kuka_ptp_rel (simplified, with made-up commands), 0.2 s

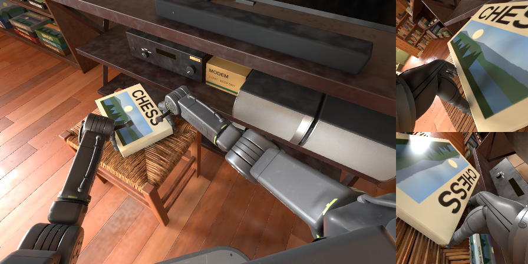R joints 49 -1 -40 43 25 -48 6, 667 -24 301, 0 0 -100, 93 37 0, 81, tips 12 -10 103, 11 88 104, 2 89 105, -11 90 102, -24 88 86. L joints 30 8 -22 73 -6 -70 42, 623 185 302, 0 -1 -100, -93 -37 0, 81, tips 8 9 103, 13 -88 104, 3 -90 105, -11 -90 102, -24 -88 86. Torso joints 394. Camera 126 -17 916, 59 -14 -80, -24 -97 0

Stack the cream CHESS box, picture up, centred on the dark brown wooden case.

R: PTP_REL {A1 -1.01, A2 2.03, A3 0.07, A4 7.03, A5 -0.58, A6 -4.71, A7 1.91}
R: SET_index({index_x 1.7, index_y 0.6, index_z 0.2})
L: PTP_REL {A1 0.94, A2 2.50, A3 -2.26, A4 3.83, A5 3.34, A6 -3.47, A7 0.35}
L: SET_thumb({thumb_x 2.1, thumb_y 0.1, thumb_z 0.2})
L: SET_index({index_x 1.2, index_y -0.1, index_z 0.1})
